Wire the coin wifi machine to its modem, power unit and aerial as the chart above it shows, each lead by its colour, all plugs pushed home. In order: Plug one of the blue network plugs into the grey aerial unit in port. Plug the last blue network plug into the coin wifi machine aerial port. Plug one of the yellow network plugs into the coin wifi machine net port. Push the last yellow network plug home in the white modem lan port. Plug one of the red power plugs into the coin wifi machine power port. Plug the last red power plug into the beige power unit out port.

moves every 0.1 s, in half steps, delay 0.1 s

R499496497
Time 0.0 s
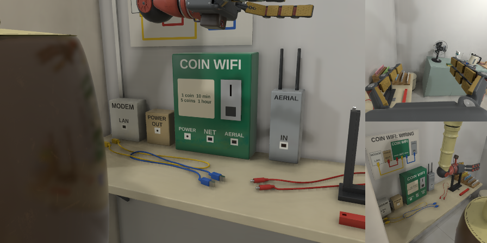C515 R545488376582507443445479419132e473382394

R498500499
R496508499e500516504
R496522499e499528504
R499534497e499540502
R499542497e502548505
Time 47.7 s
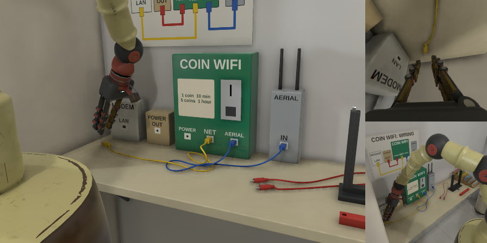C515 R434569504460587530441500419033e447432413

R507514492493504491500
R507522492489504485500e487516516
R507526494487504484500
R507528494490504487500
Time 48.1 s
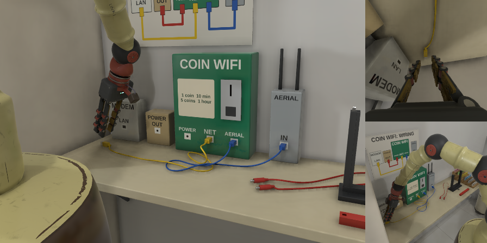C515 R435573503467591525439500421033e445433415

R506526496493504491500
R504524495
R501522496
R501516498
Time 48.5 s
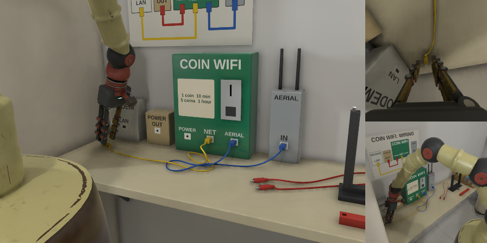C515 R436578503472594521437499422033e444435418

R501512498
R501506498
R500504496
hold
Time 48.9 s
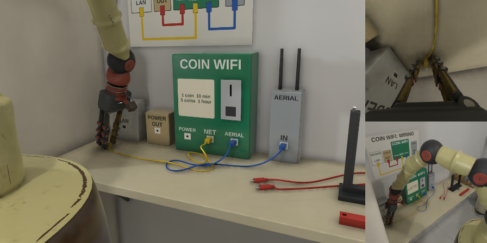C515 R436581503472594521437499422033e444438419

hold
R501502496501500498467
hold
hold
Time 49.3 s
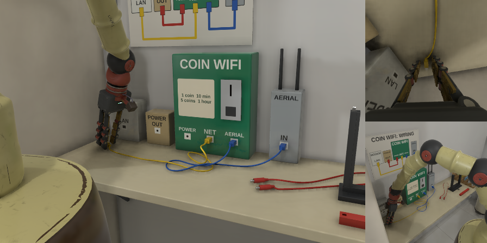C515 R436581503473594522437500422033e444437419

hold
hold
hold
hold
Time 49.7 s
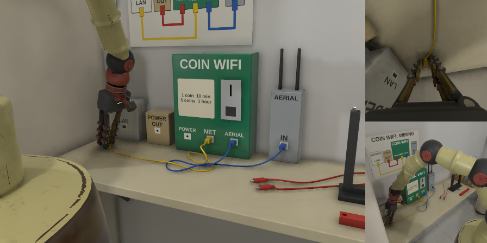C515 R435582503473594521437500422017e444438419

hold
hold
hold
hold
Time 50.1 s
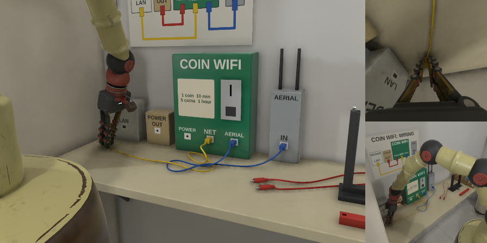C515 R436582503473594521437500422012e444438419

hold
R501472498501502503500
R503444497502506505500
R507432494506520517500
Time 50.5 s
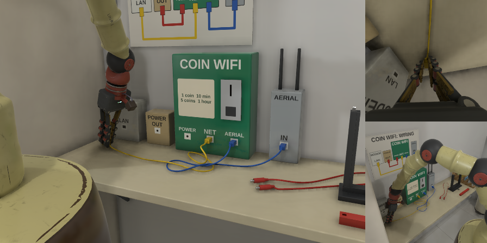C515 R436579503472593522436500423012e444437418

R509442488507536531500
R514458486508544540500
R518466488507544542500
R517476485504542543500
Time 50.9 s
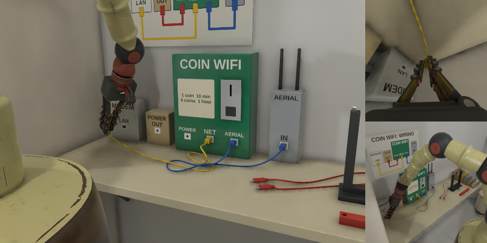C515 R438568501459583537418485444012e450430408

R517480485502542544500
R519484484499540545500
R522488483499538547500
R521492485498534549500
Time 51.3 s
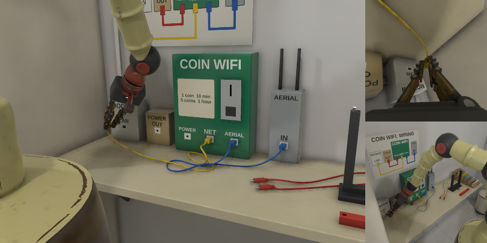C515 R441565499449571549414462466012e454432405

R521496485497532551500
R521500485494530552500
R521502485494528553500
R520506487493526555500
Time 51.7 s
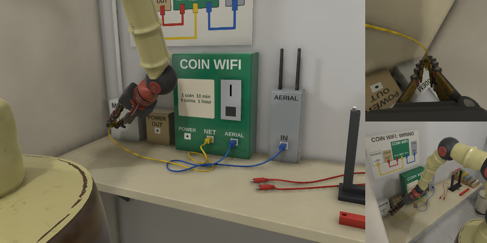C515 R445565496440553560428432487012e463438404

R520508487493524555500
R520514488492520557500
R520516493492516557500
R519520497493514555500
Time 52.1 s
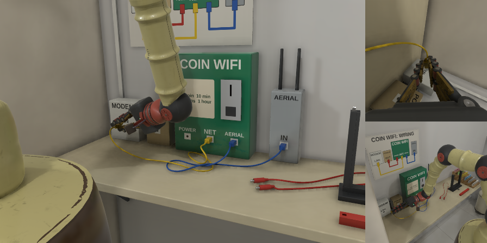C515 R450567494433528569464407503012e474453408

R513524499493510549500
R511526500496506537500
R507524503499504523500
R503514503500502511500
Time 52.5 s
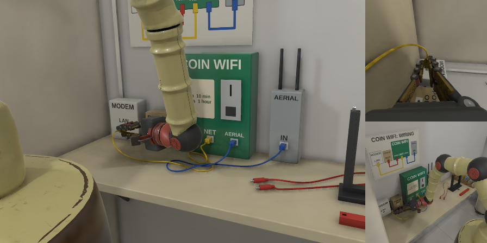C515 R453572495432512572489401507012e479464412

hold
hold
hold
hold
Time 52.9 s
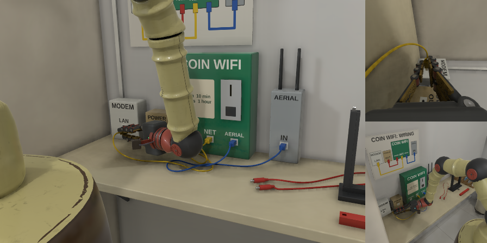C515 R453574495432511572492401507012e480468413

hold
hold
hold
R498496499
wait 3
R488498508
R475500520499500502500
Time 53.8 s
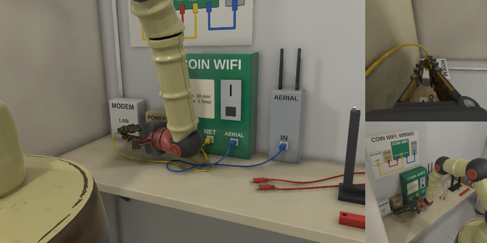C515 R453574495432511572492401507012e480468413

R462502530
R458502535500498500500
R464500531
R478498523
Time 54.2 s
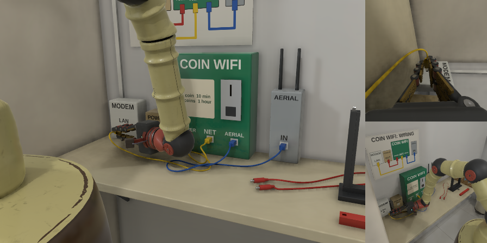C515 R447575501431510572493401507012e475470417

R489498511
hold
hold
hold
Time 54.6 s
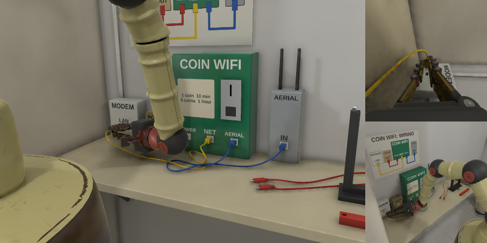C515 R444575505431511572492401507012e473471418

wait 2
R504498501501500503500
R507498505502500505500
R510498506504502506500
R510496506504504506500
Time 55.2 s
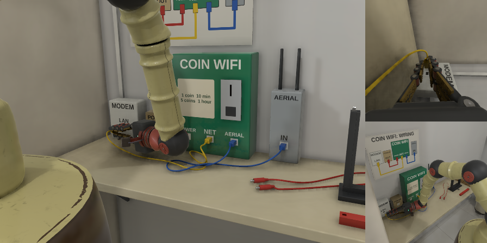C515 R444575506431508572495400506012e474473419

R509498506504504506500
R509496506502502505500
R508496507
R503496508
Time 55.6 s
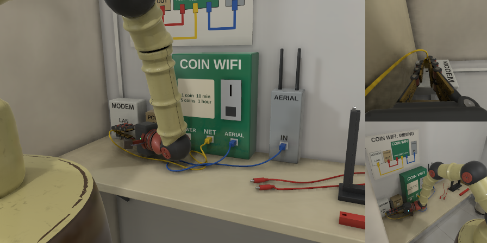C515 R446575507432504573498400505012e474476419

R499498508
R497498507
R498496506
R500496506
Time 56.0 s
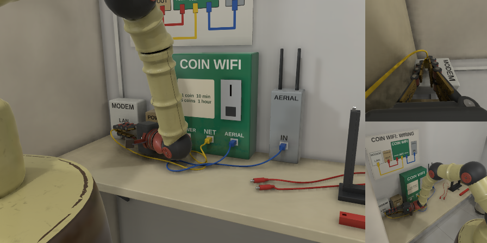C515 R446576509432504573499400505012e474477420

R500496504
R500496504
R503498503
R503498503
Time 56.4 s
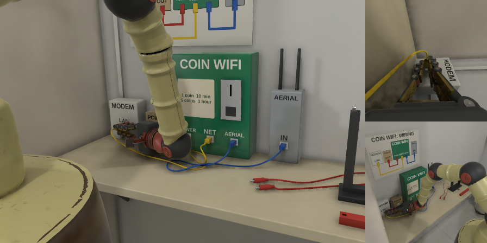C515 R447575511432504573499400504012e474477421

R501498503
hold
hold
R503496508
R506496513
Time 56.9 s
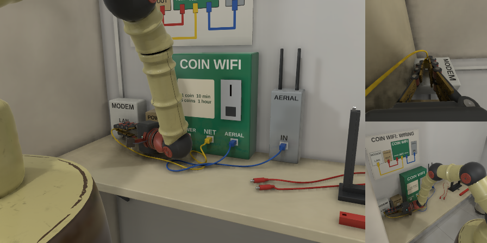C515 R447575511432504573499400504012e474477421

R507496516
R507498516
R508498518
R507496516
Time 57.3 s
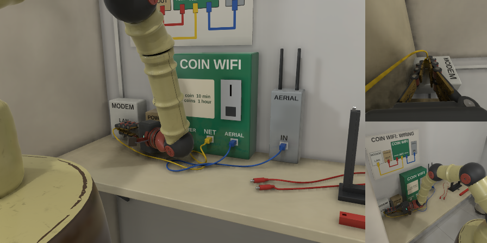C515 R448575512431504572499400504012e475479421

hold
hold
R500496511500502500500
R493496506500500500500
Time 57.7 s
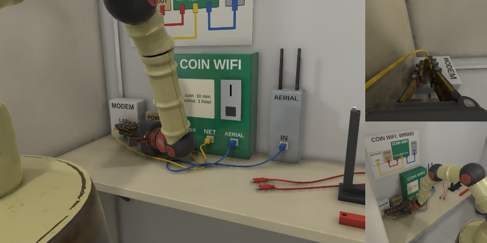C515 R448575512431504572499400504012e475479422

R491496507
R490496509
R492496514
R494496519
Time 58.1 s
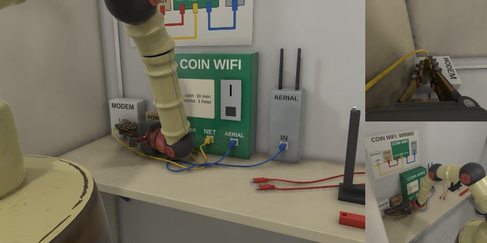C515 R448575512431503572499400504012e475479421

R496496522
R497496525
hold
hold
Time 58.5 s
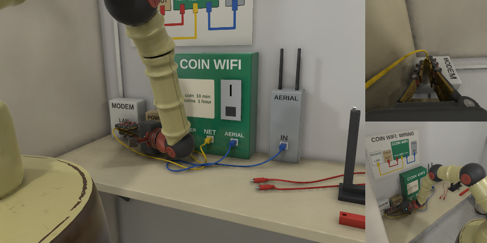C515 R448575512430503572499400503012e475480422

R497498501500500500500
hold
hold
hold
